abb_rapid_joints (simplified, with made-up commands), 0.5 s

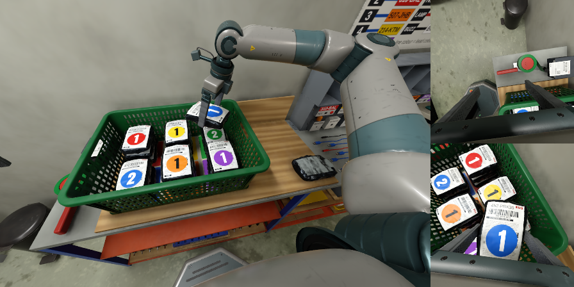R joints 107 42 -92 111 -81 81 23, 596 -154 263, 18 18 -97, 72 -69 1, 120. L joints 129 75 -106 119 -71 103 -52, 443 436 295, 0 0 -100, 99 -12 0, 128. Torso joints 628. Base. Head -18 46. Camera 131 -24 595, 66 -22 -72, -31 -95 0
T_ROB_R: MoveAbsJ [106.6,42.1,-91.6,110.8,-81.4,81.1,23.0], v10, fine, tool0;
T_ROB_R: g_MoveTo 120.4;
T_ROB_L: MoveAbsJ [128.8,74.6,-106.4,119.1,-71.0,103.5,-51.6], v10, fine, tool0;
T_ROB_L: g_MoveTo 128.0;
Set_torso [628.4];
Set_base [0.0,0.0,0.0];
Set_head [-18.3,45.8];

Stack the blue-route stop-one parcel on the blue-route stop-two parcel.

T_ROB_R: MoveAbsJ [110.0,23.6,-93.7,112.2,-85.0,80.7,63.8], v300, fine, tool0;
T_ROB_R: g_MoveTo 110.2;
Set_base [0.0,-0.1,0.0];
Set_head [-18.1,45.8];
